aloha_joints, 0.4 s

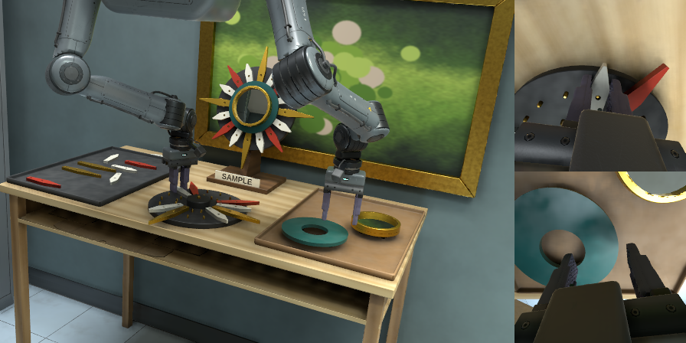R joints -44 25 25 106 -63 -50 40, 135 -440 877, 0 0 -100, 21 -98 0, 65. L joints -25 3 -39 97 44 -71 55, 192 73 830, 0 0 -100, 87 -49 0, 23. Torso joints 638. Base. Camera -1137 -743 1358, 88 38 -28, 41 -91 9
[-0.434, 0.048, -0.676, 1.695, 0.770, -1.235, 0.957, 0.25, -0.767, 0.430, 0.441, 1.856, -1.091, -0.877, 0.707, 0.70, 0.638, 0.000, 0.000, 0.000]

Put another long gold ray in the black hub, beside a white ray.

[-0.421, 0.086, -0.697, 1.702, 0.708, -1.252, 1.049, 0.41, -0.766, 0.430, 0.439, 1.855, -1.088, -0.878, 0.705, 0.70, 0.638, 0.000, 0.000, 0.000]
